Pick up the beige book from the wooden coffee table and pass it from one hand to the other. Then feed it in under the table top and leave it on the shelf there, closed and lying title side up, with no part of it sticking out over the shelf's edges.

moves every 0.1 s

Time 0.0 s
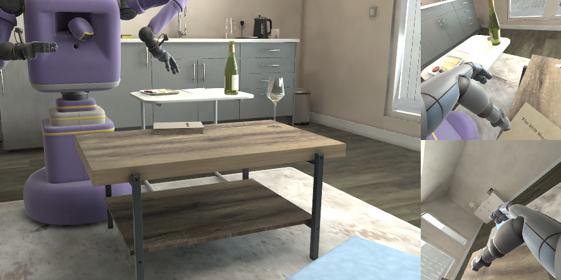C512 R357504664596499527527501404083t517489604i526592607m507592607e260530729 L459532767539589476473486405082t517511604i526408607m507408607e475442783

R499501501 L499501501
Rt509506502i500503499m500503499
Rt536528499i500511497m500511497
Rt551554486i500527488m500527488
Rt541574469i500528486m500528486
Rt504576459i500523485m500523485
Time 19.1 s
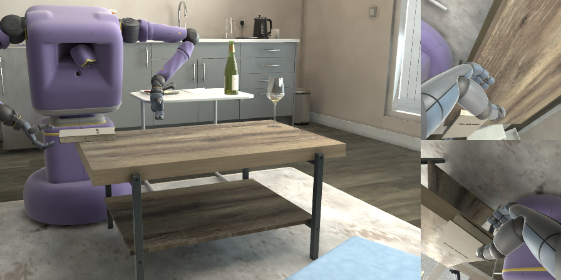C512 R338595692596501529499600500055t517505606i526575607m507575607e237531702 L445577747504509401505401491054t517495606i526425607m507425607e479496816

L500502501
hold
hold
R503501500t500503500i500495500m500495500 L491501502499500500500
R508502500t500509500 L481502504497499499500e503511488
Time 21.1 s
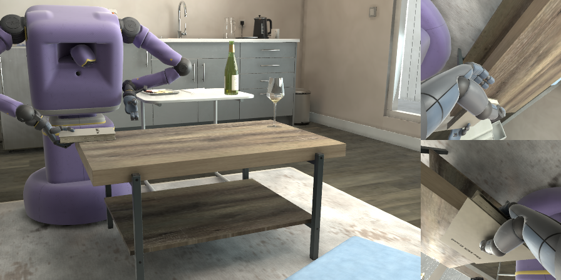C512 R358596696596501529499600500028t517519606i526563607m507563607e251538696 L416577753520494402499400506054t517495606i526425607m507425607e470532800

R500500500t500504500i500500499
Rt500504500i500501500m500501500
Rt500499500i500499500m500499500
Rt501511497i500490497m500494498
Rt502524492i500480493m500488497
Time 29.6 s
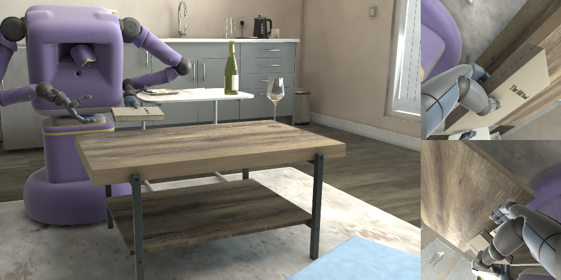C512 R374570715597491521510599496083t517489604i526592607m507592607e256558727 L416582765528507404506400494021t517479606i526442607m507442607e469532806

L494509548506495504500e495496527
L496509542508496504500e496494523
L498510532510497503500
L500511520512498502500
L502511508515499502500
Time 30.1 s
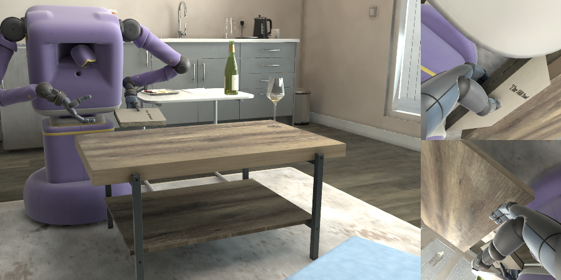C512 R374570715597491521510599496083t517489604i526592607m507592607e256558727 L415588785534526410513404477021t517479606i526442607m507442607e467530815

L503511500517500501500
L503511495517500501500
L503511494517500501500
L504512493518500501500
L504512493518500500500
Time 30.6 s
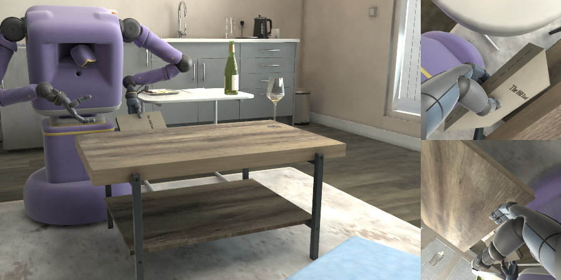C512 R374570715597491521510599496083t517489604i526592607m507592607e256558727 L417594783533553422515415449021t517479606i526442607m507442607e470528810

L503514492516500500500
L503517491513500499500
L503523487508499498500e496511480
L502530484502498496500e492517480
L502538480495497493500
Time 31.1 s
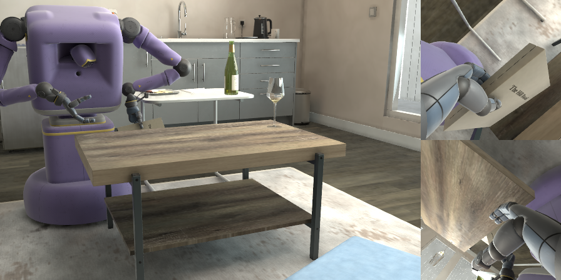C512 R374570715597491521510599496083t517489604i526592607m507592607e256558727 L419607777536569437514429431021t517479606i526442607m507442607e468534800

L501544477490497492500
L501546476488497492500
L501547476488497492500
L501546476488498494500
L502544475488500497500
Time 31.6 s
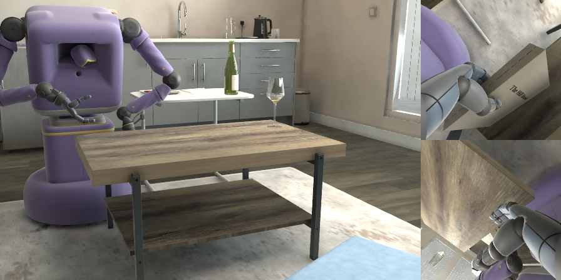C512 R374570715597491521510599496083t517489604i526592607m507592607e256558727 L421631763548549427507415447021t517479606i526442607m507442607e455549794

L503542476489502501500
L504540477490504505500t502474490i500519492m500511496e486509488
L504537480492506507500t501491498i500507498m500504499
L504535482493506507500t500501500i500499500m500499500
L503532487495505506500t500503500i500497500m500497500
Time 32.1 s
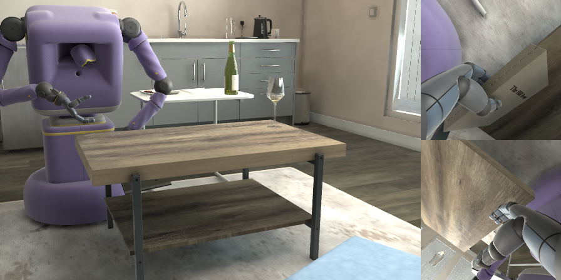C512 R374570715597491521510599496083t517489604i526592607m507592607e256558727 L422650751539541417511409460023t517480606i526441607m507441607e445556788

L502529492496503504500t500504500i500495500m500495500
L501525496498502502500t500513499i500488499m500488499
L500522499t500510500i500488499m500488499
L500520500t500507500i500490499m500490499
L500519500t500501500i500496499
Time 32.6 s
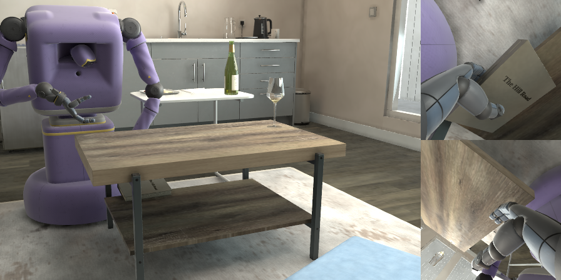C512 R374570715597491521510599496083t517489604i526592607m507592607e256558727 L423665748533539414514408464052t517491606i526424606m507424606e434561786

L500517500
L500514500i500502500m500502500
L500510500i500503500m500503500
L500507501i500504500m500504500
L500505501i500505500m500505500
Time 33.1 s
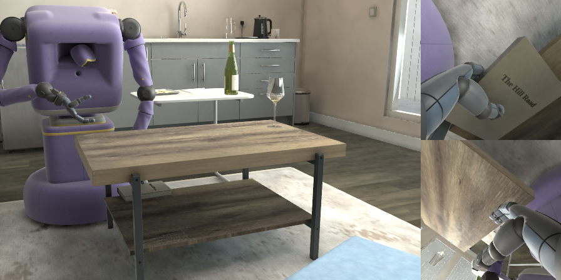C512 R374570715597491521510599496083t517489604i526592607m507592607e256558727 L423671748533539414514408464050t517491605i526425606m507425606e425564785

hold
hold
hold
hold
hold
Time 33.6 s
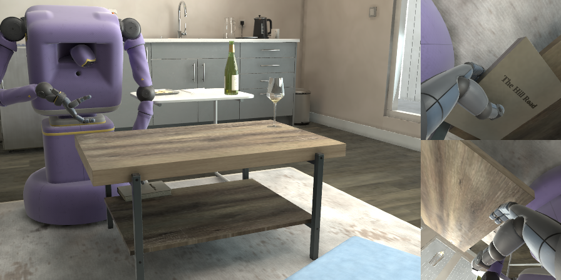C512 R374570715597491521510599496083t517489604i526592607m507592607e256558727 L423672748533539414514408464046t517491605i526428606m507428606e424564785

L500503500
L501504500
hold
hold
hold
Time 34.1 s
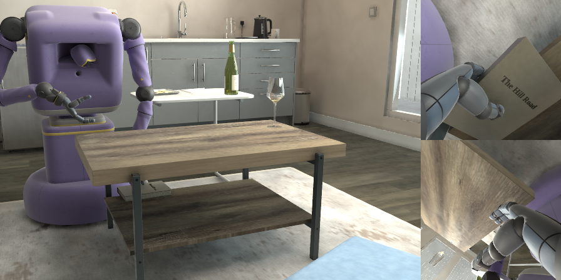C512 R374570715597491521510599496083t517489604i526592607m507592607e256558727 L423672748533539414514408464046t517491605i526428606m507428606e424564785

hold
hold
hold
hold
hold
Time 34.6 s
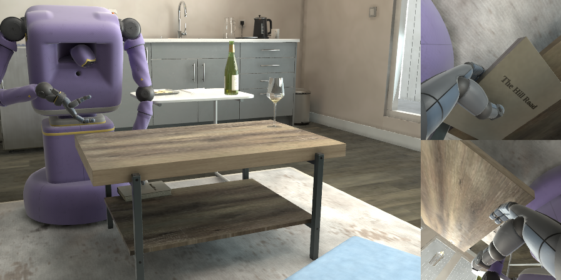C512 R374570715597491521510599496083t517489604i526592607m507592607e256558727 L423672748533539414514408464046t517491605i526428606m507428606e424564785

hold
hold
hold
hold
hold
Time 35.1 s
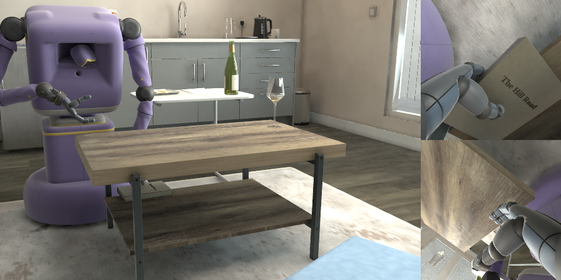C512 R374570715597491521510599496083t517489604i526592607m507592607e256558727 L423672748533539414514408464046t517491605i526428606m507428606e424564785

hold
hold
hold
hold
hold
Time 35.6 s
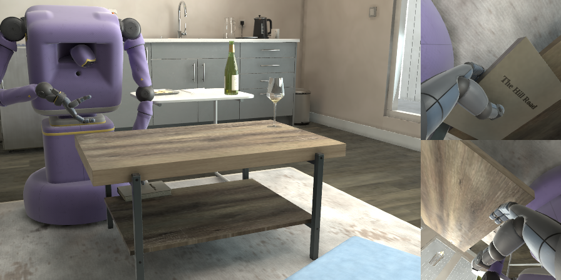C512 R374570715597491521510599496083t517489604i526592607m507592607e256558727 L423672748533539414514408464046t517491605i526428606m507428606e424564785

hold
hold
hold
hold
hold
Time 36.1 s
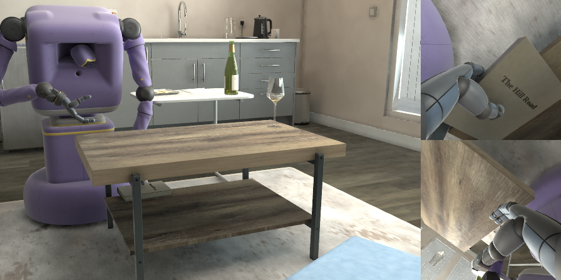C512 R374570715597491521510599496083t517489604i526592607m507592607e256558727 L423672748533539414514408464046t517491605i526428606m507428606e424564785

hold
hold
hold
hold
hold
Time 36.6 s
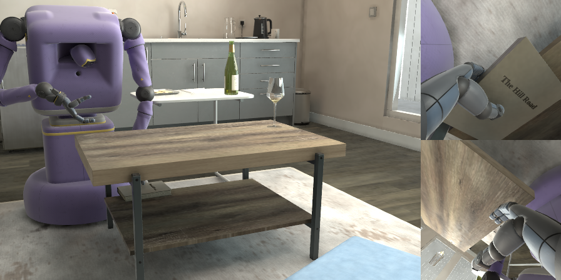C512 R374570715597491521510599496083t517489604i526592607m507592607e256558727 L423672748533539414514408464046t517491605i526428606m507428606e424564785

L500502500499500500500e504499493
Le504498489
hold
L500502500e504498491
Le503498488
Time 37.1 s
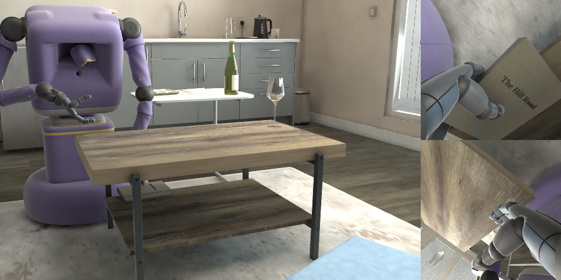C512 R374570715597491521510599496083t517489604i526592607m507592607e256558727 L423672748533538414514408464046t517491605i526428606m507428606e424564781

hold
Lt500502500i500499500m500499500e502498491
L498502505502499498500
L493502511503498496500
L487502520506497494500
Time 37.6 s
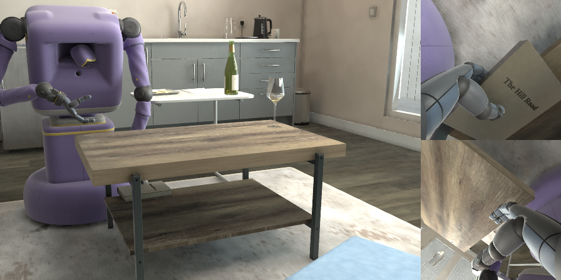C512 R374570715597491521510599496083t517489604i526592607m507592607e256558727 L422672750536539415512408462049t517492605i526428606m507428606e422563778

L483501526508497492500
L485496524507497492500
L488489518505497494500e509497494
L495486509503498496500e519495492
L499487503e523495498
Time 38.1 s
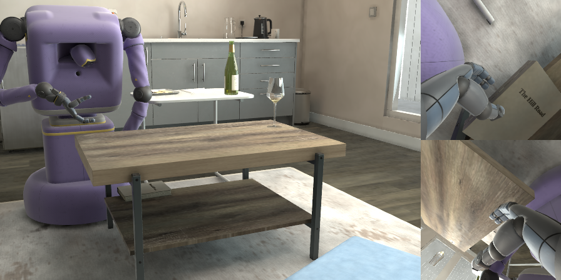C512 R374570715597491521510599496083t517489604i526592607m507592607e256558727 L415668761545544422503412453049t517492605i526428606m507428606e423563779

L501492498500500500500e518496502
L502497495e510497502
L504501492e507498502
L506502489
L508502483
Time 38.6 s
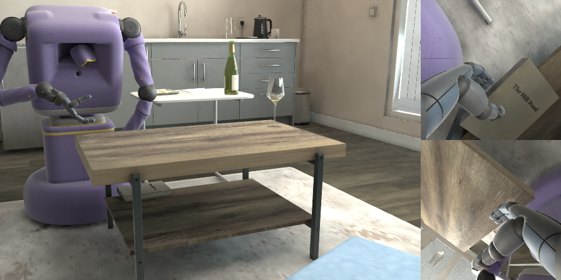C512 R374570715597491521510599496083t517489604i526592607m507592607e256558727 L417665757545544422503412453049t517492605i526428606m507428606e427562780

L510501477
L512501473
L515501469i500500501m500500501
L515502468
L515502467
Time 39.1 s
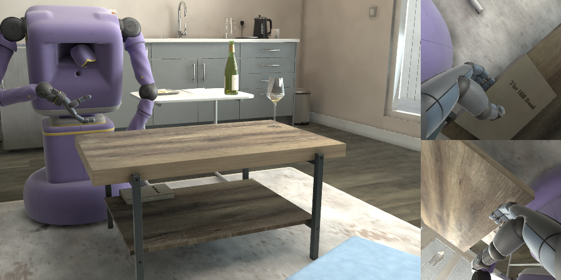C512 R374570715597491521510599496083t517489604i526592607m507592607e256558727 L423665745545544422504412452050t517492605i526427606m507427606e429561774

L515501468
L514501470
L510501477
L507501484t500503500i500497500m500497500
L502501495t500515500i500483499m500483499
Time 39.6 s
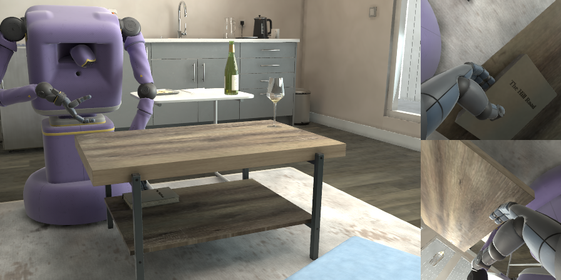C512 R374570715597491521510599496083t517489604i526592607m507592607e256558727 L429665731545544422504412452050t517493605i526427607m507427607e428559768

L498500503t500518499i500476499m500477499
L494498514i500478498m500479498
L490495524i500489499
L487490532i500493499m500486497e520495509
L486483534i500497499m500489497
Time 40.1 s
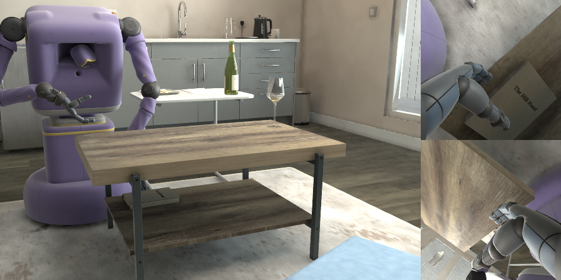C512 R374570715597491521510599496083t517489604i526592607m507592607e256558727 L426662739545544422504412453082t516510604i526406606m507406606e434558771

L488479529m500497499
L491480524m500502501
L494484517m500503501
L496489512
L497495506
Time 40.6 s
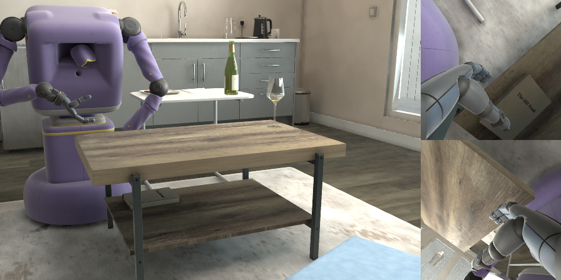C512 R374570715597491521510599496083t517489604i526592607m507592607e256558727 L421652750545544422503412453082t516511604i526407606m507407606e442556776

Lm500501500
hold
hold
hold
hold
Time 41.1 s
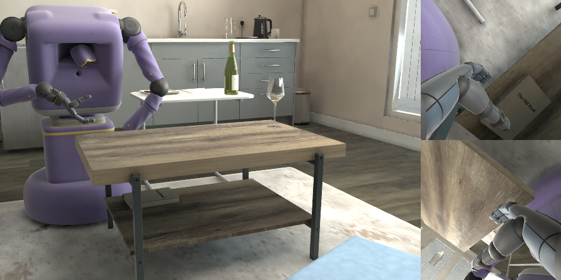C512 R374570715597491521510599496083t517489604i526592607m507592607e256558727 L421651750545544422503412453082t516511604i526408606m507408606e442556776

hold
hold
hold
hold
hold
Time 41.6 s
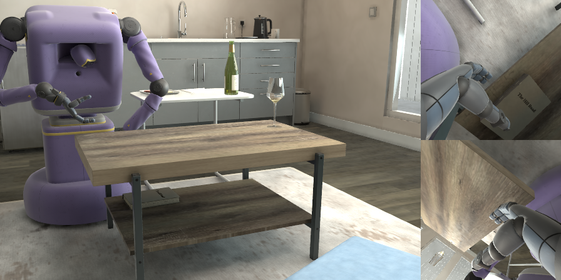C512 R374570715597491521510599496083t517489604i526592607m507592607e256558727 L421651750545544422503412453082t516511604i526408606m507408606e442556776

hold
hold
hold
hold
hold
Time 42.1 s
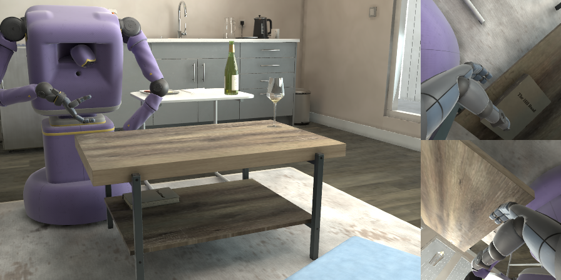C512 R374570715597491521510599496083t517489604i526592607m507592607e256558727 L421651750545544422503412453082t516511604i526408606m507408606e442556776

hold
hold
hold
hold
hold
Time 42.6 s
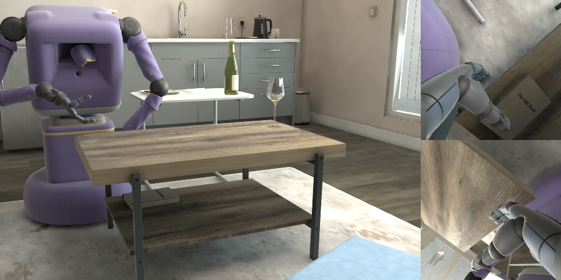C512 R374570715597491521510599496083t517489604i526592607m507592607e256558727 L421651750545544422503412453082t516511604i526408606m507408606e442556776

hold
hold
hold
hold
hold
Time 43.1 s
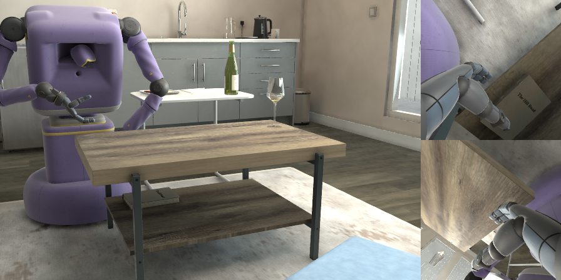C512 R374570715597491521510599496083t517489604i526592607m507592607e256558727 L421651750545544422503412453082t516511604i526408606m507408606e442556776

hold
hold
hold
hold
hold
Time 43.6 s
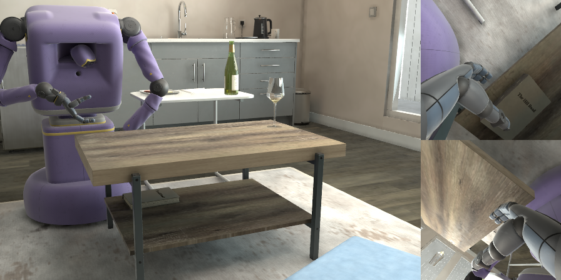C512 R374570715597491521510599496083t517489604i526592607m507592607e256558727 L421651750545544422503412453082t516511604i526408606m507408606e442556776

hold
hold
hold
hold
hold
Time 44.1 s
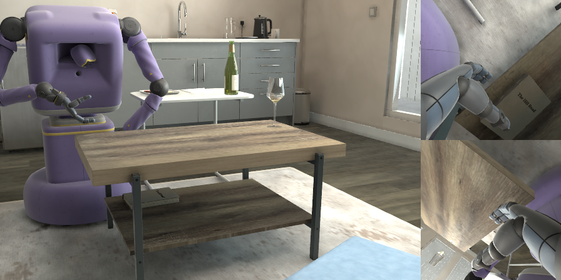C512 R374570715597491521510599496083t517489604i526592607m507592607e256558727 L421651750545544422503412453082t516511604i526408606m507408606e442556776

hold
hold
hold
hold
hold
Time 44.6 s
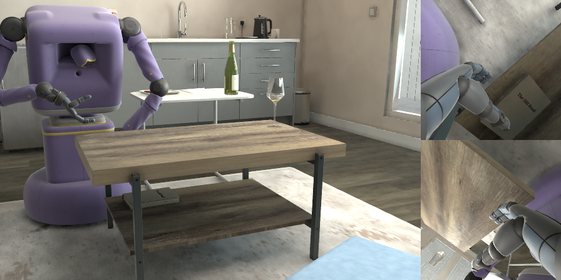C512 R374570715597491521510599496083t517489604i526592607m507592607e256558727 L421651750545544422503412453082t516511604i526408606m507408606e442556776

hold
hold
hold
hold
hold
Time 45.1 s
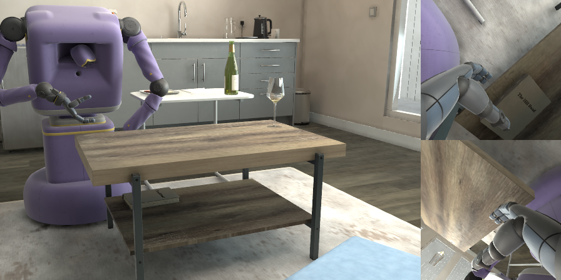C512 R374570715597491521510599496083t517489604i526592607m507592607e256558727 L421651750545544422503412453082t516511604i526408606m507408606e442556776

hold
hold
hold
hold
hold
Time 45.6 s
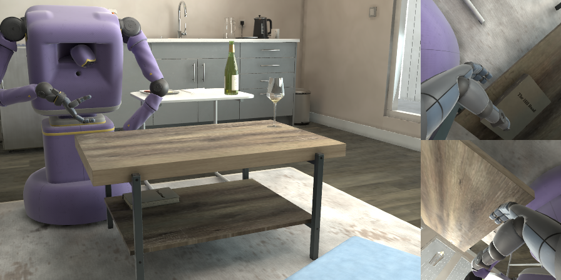C512 R374570715597491521510599496083t517489604i526592607m507592607e256558727 L421651750545544422503412453082t516511604i526408606m507408606e442556776

hold
hold
hold
hold
hold
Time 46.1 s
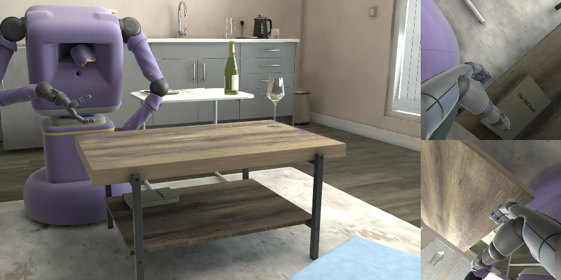C512 R374570715597491521510599496083t517489604i526592607m507592607e256558727 L421651750545544422503412453082t516511604i526408606m507408606e442556776

hold
hold
hold
hold
hold
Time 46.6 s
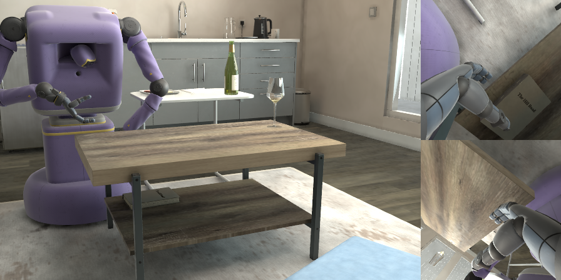C512 R374570715597491521510599496083t517489604i526592607m507592607e256558727 L421651750545544422503412453082t516511604i526408606m507408606e442556776

done
